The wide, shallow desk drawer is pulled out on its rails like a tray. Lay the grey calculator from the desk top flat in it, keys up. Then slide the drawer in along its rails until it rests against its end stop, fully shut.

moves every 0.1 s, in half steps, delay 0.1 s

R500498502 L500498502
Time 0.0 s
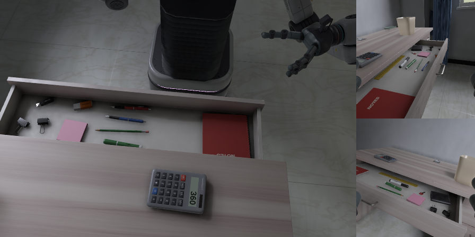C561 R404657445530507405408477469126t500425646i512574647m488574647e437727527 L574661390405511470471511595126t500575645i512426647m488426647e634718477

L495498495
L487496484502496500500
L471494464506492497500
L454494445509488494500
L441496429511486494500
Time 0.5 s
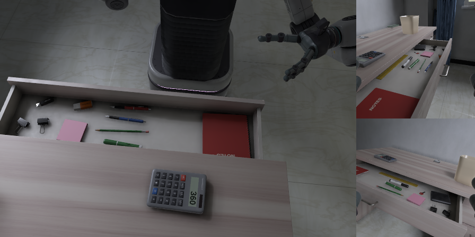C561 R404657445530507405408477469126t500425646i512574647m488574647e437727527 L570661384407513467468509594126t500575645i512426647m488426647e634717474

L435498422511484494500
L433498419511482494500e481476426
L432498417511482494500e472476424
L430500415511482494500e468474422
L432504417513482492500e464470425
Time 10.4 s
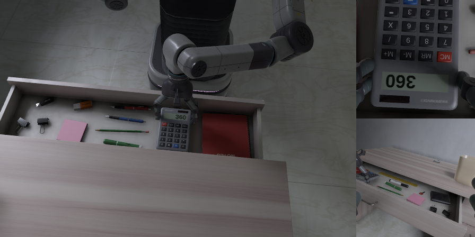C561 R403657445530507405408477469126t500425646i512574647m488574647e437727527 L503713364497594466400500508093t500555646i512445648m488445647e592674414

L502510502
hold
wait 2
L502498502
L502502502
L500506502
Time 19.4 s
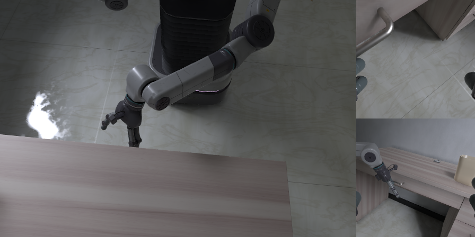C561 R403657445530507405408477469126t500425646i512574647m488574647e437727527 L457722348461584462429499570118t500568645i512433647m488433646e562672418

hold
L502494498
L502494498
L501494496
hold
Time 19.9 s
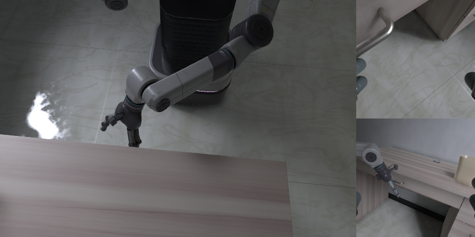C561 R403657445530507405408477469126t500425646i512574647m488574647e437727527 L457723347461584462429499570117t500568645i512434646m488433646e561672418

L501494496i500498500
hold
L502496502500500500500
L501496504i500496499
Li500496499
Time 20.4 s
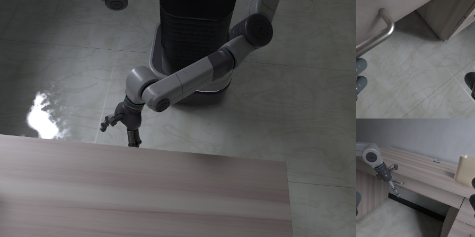C561 R403657445530507405408477469126t500425646i512574647m488574647e437727527 L457723347462584462428499570117t500568645i512435647m488433646e561672418

L502494502498502500500
Li500497499
hold
L503494504500502500500
L503492516500502498500
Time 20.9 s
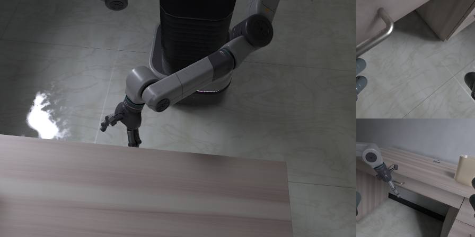C561 R403657445530507405408477469126t500425646i512574647m488574647e437727527 L457723347461584462429499570117t500568645i512434647m488433646e561672418

L504490532502502498500
L507486560503502495500i500499500
L510486581507500493500i500502500
L511484594507500493500
L509484596507500493500
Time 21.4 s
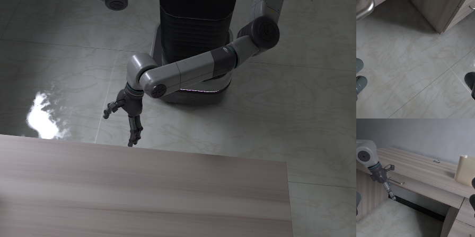C561 R403657445530507405408477469126t500425646i512574647m488574647e437727527 L458720360464586464429500571118t500568645i512432646m488433646e566673416

L507486576507500493500
L506490554
L503494528504500497500
hold
hold
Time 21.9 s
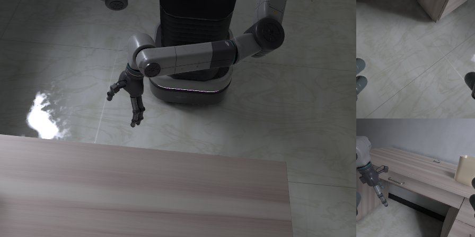C561 R403657445530507405408477469126t500425646i512574647m488574647e437727527 L459719374468589467429500571117t500568645i512434646m488433646e570673416

L502496502
hold
hold
hold
hold
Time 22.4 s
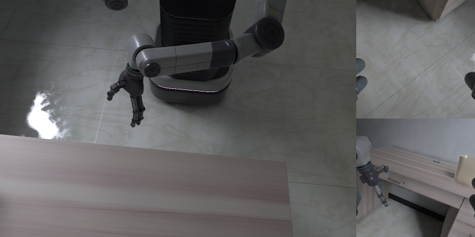C561 R403657445530507405408477469126t500425646i512574647m488574647e437727527 L460718374468589468429500571117t500568645i512434646m488433646e570673416

hold
hold
hold
hold
hold
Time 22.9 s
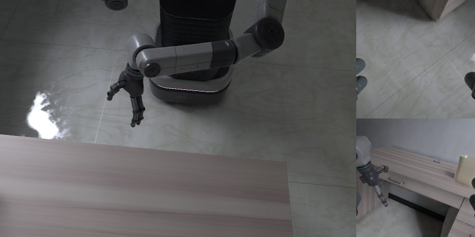C561 R403657445530507405408477469126t500425646i512574647m488574647e437727527 L460718374468589468429500571117t500568645i512434646m488433646e570673416

done
